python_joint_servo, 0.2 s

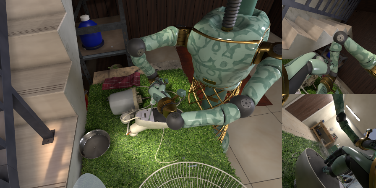R joints 104 18 -13 132 -71 83 -36, 286 -112 101, 36 36 -86, 37 79 48, 7, tips 13 30 103, 18 50 105, 4 50 105. L joints 71 -3 105 49 -29 -77 -7, 297 -138 287, -95 -27 -14, -27 96 -5, 0, tips 30 -57 88, 16 -32 54, 4 -32 52. Torso joints 473. Camera 730 144 740, -52 -48 -71, -60 79 -10
right.servo_j([1.807, 0.310, -0.220, 2.312, -1.240, 1.446, -0.636])
right.gripper.move(0.007)
right.move_thumb(0.013, 0.030, 0.103)
right.move_index(0.018, 0.050, 0.105)
right.move_middle(0.004, 0.050, 0.105)
left.servo_j([1.244, -0.060, 1.840, 0.847, -0.512, -1.349, -0.116])
left.gripper.move(0.000)
left.move_thumb(0.030, -0.057, 0.088)
left.move_index(0.016, -0.032, 0.054)
left.move_middle(0.004, -0.032, 0.052)
torso.move(0.473)

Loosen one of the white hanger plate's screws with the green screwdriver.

right.servo_j([1.789, 0.311, -0.212, 2.287, -1.234, 1.440, -0.630])
right.gripper.move(0.029)
right.move_thumb(0.011, 0.008, 0.106)
right.move_index(0.018, 0.049, 0.105)
left.servo_j([1.201, 0.011, 1.833, 1.001, -0.520, -1.181, -0.080])
left.move_thumb(0.028, -0.061, 0.085)
left.move_index(0.016, -0.034, 0.049)
left.move_middle(0.005, -0.034, 0.047)
torso.move(0.472)
